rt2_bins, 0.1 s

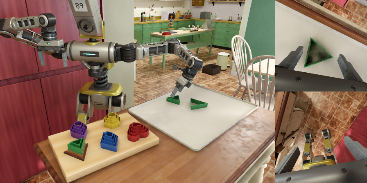R 324 -106 252, 0 0 -100, 0 -100 0, 110. L 132 521 59, -20 -39 -90, -89 46 0, 86. Base. Camera 1269 465 546, -91 -14 -40, -15 99 1

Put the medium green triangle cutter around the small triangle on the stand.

0 128 128 128 128 128 128 0 128 128 128 128 128 128 57 128 128 128
